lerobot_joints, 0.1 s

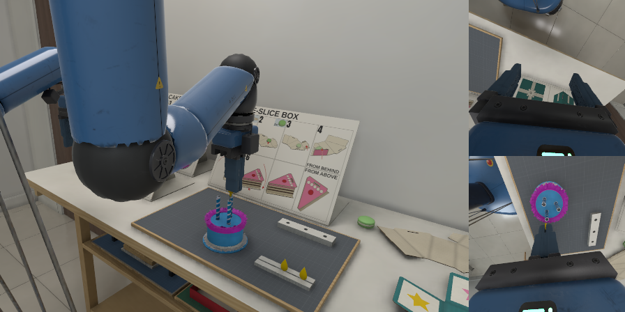R joints -2 -5 115 0 -109 104, 396 -208 162, 0 -1 -100, 98 -22 0, 1. L joints -1 -5 119 0 -114 1, 392 211 187, 0 0 -100, 0 100 0, 94. Torso joints 816. Base. Camera -149 -434 413, 88 37 -30, 40 -92 4
{"right_j1.pos": -1.7, "right_j2.pos": -5.3, "right_j3.pos": 114.7, "right_j4.pos": -0.4, "right_j5.pos": -109.2, "right_j6.pos": 104.1, "right_grip.pos": 1, "left_j1.pos": -0.9, "left_j2.pos": -4.7, "left_j3.pos": 118.7, "left_j4.pos": -0.1, "left_j5.pos": -113.9, "left_j6.pos": 0.7, "left_grip.pos": 100, "t1.pos": 815.6, "forward.pos": 0.0, "left.pos": 0.0, "turn_left.pos": 0.0}

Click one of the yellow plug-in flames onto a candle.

{"right_j1.pos": -5.7, "right_j2.pos": -3.7, "right_j3.pos": 113.5, "right_j4.pos": -0.1, "right_j5.pos": -109.8, "right_j6.pos": 108.3, "right_grip.pos": 2, "left_j1.pos": -0.9, "left_j2.pos": -4.7, "left_j3.pos": 118.7, "left_j4.pos": -0.1, "left_j5.pos": -114.0, "left_j6.pos": 0.8, "left_grip.pos": 100, "t1.pos": 815.6, "forward.pos": 0.1, "left.pos": 0.0, "turn_left.pos": 0.0}
